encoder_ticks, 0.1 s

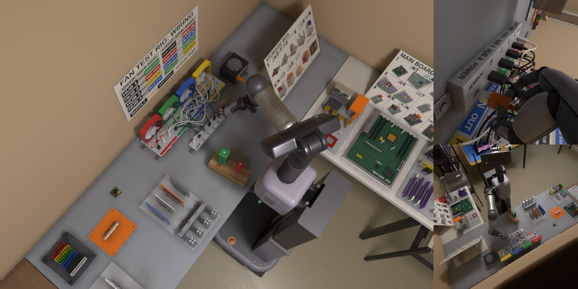R joints 104 14 -22 100 -67 77 -51, 492 -236 856, 80 2 -60, 0 100 4, 3, tips 14 31 90, 15 55 92, 6 38 53, -8 36 47. Torso joints 830. Base. Camera 73 456 2443, 19 -31 -93, -79 -61 5
3236,2208,1802,3185,1290,2921,1465,3,14,31,90,15,55,92,6,38,53,-8,36,47,830,0,0,2048

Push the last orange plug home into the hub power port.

3226,2207,1804,3177,1291,2917,1466,0,20,58,64,23,21,62,6,38,52,-8,36,47,830,0,0,2048
